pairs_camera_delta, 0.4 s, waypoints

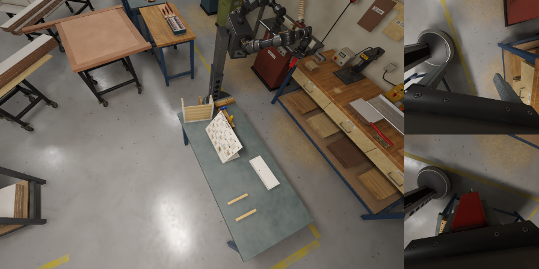R 884 -699 1630, -3 48 88, 82 52 -25, 42. L 835 -1146 2008, -4 47 88, 100 8 0, 99. Base. Camera 1575, 4 -48 -88

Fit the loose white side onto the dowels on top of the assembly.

R: position x=-1 y=+0 z=-1 grip=-10 | L: position x=+0 y=+0 z=-1 rotation rx=+0.0 ry=+0.0 rz=+0.0 | base forward=+114 left=-10 turn_left=-10.7
